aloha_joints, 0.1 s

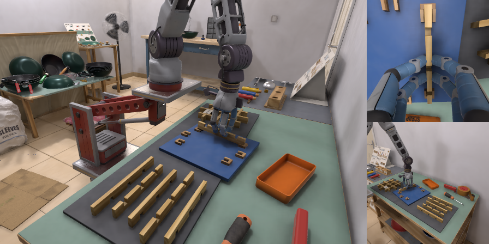R joints 29 32 124 -1 27 -112, 673 -215 54, -5 2 -100, 12 99 2, 4, tips 18 -8 146, 18 12 147, -18 12 147, -18 -8 146. Torso joints 373. Base. Camera 878 -882 406, -43 80 -43, 87 49 4
[0.514, 0.558, 2.162, -0.017, 0.479, -1.953, 0.03, 0.018, -0.008, 0.146, 0.018, 0.012, 0.147, -0.018, 0.012, 0.147, -0.018, -0.008, 0.146, 0.373, 0.000, 0.000, 0.000]

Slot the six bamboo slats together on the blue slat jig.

[0.521, 0.556, 2.186, 0.016, 0.424, -1.991, 0.00, 0.018, 0.012, 0.136, 0.018, -0.018, 0.130, -0.018, -0.018, 0.131, -0.018, 0.020, 0.130, 0.373, 0.000, 0.000, 0.000]
